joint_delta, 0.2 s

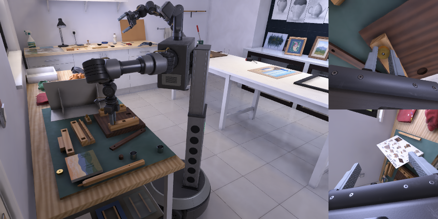R joints 147 61 -113 108 -44 24 -1, 549 -283 591, 60 62 -50, -1 -63 -78, 110. L joints 96 54 -120 131 -68 -13 -13, 367 341 95, 0 0 -100, 6 -100 0, 25. Torso joints 793. Base. Camera -204 1394 736, 21 -88 -43, -97 -24 1

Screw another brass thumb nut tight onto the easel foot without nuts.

R500499500499500500500500 L498503503501499496181475 B500500500
